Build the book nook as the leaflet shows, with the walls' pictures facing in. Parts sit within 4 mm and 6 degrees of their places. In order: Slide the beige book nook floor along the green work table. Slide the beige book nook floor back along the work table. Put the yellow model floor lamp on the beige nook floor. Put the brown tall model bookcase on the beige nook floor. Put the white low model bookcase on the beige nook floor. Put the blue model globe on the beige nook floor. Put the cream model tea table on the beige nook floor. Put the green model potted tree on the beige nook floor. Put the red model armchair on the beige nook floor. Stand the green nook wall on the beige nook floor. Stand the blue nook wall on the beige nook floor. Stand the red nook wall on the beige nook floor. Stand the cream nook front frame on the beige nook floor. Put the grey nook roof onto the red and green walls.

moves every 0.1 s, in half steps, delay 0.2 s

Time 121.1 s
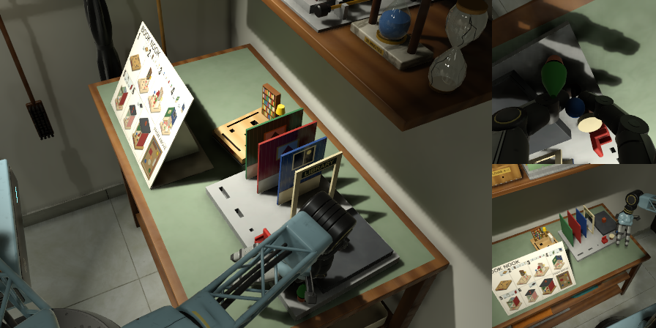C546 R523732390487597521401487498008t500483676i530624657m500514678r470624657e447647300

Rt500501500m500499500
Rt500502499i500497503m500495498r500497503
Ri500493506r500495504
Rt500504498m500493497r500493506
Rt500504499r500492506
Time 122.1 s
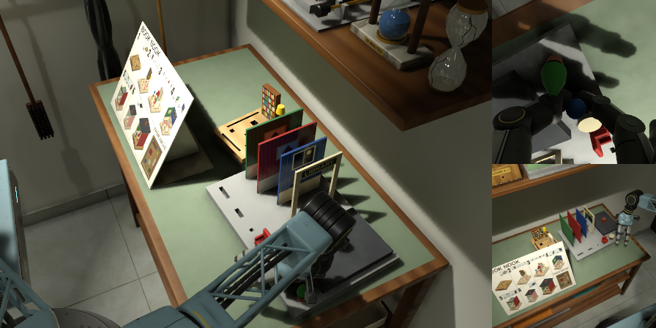C546 R523732390487597521401487498002t500486676i530614665m500511678r470614666e447647300

R498468500r500499500
R496458510502500498500e494480500
R493444526502502496500e494476502
R488432547502502492500e494464506
R481426567504504490500e497458512
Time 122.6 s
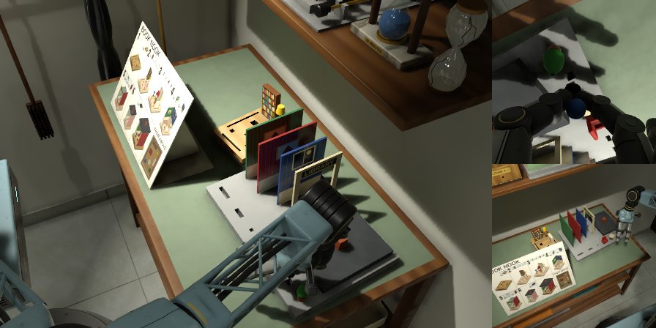C546 R523723392488597522401488498002t500486676i530611667m500512678r470611667e446643300

R476424581507504488500e497456514
R474426587507504488500e499456518
R473428591507504488500e501456522
R475430591509504488500e503458524
R477434591509504488500e505458528
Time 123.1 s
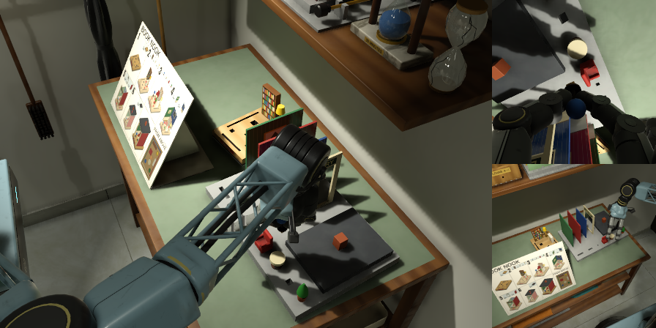C546 R517704411498597526400498502002t500486676i530611667m500512678r470610668e445632303

R479436595509504486500e508460532
R481440599509504486500e512462539
R485444601509504486500e514462545
R489450604509504488500e519466553
R493456608511502487500e521468557
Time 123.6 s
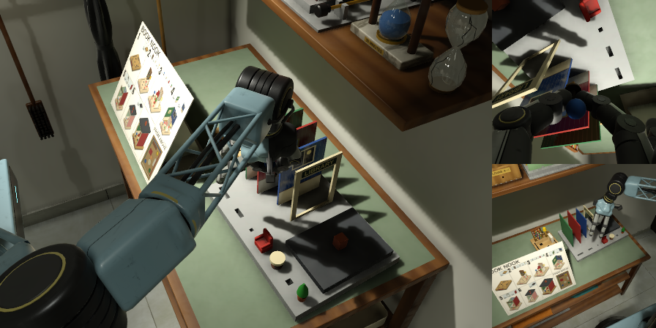C546 R512687436511594532401509506002t500486676i530611667m500512678r470610668e447620312

R494466610511502487500e523470563
R492476612509502488500e527474569
R488490614506502490500e530480576
R482506613504500492500e530484580
R474526609e532492582
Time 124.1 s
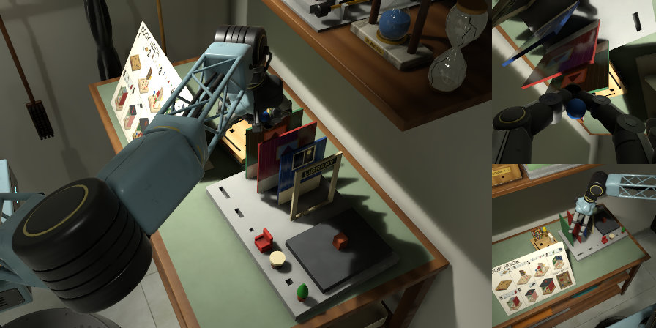C546 R510678464521590538402519510002t500486676i530611667m500512678r470610668e453611328

R469544603500496498500e536504582
R467556596498494504500e540516586
R469564591494494510500e543530592
R475570591491492516500e545544600
R480572589487490519500e547556608
